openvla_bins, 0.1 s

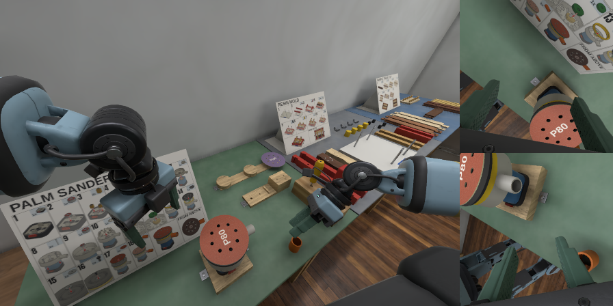R 180 206 451, -64 71 28, 34 -6 94, 45. L -152 145 346, 0 81 59, 47 -53 71, 85. Base. Head -16 36. Camera 567, 0 -80 -59

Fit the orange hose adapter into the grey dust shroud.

138 130 132 148 112 120 117 107 123 121 127 144 139 198 128 128 128 128 128
